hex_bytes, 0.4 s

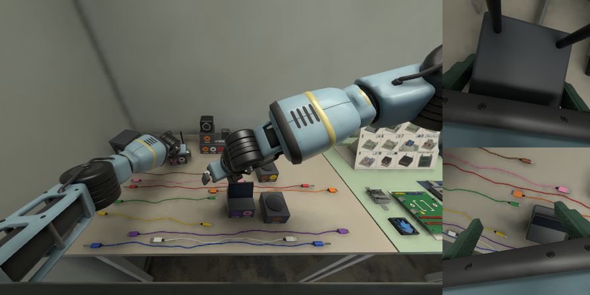R 0 387 319, -23 88 42, 88 0 48, 110. L -236 569 602, -7 85 52, 99 0 13, 110. Base. Head 0 40. Camera 589, 0 64 76, 100 0 0

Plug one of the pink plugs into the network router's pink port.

8008008008008008000008CC8056CB800800800002800800800800800
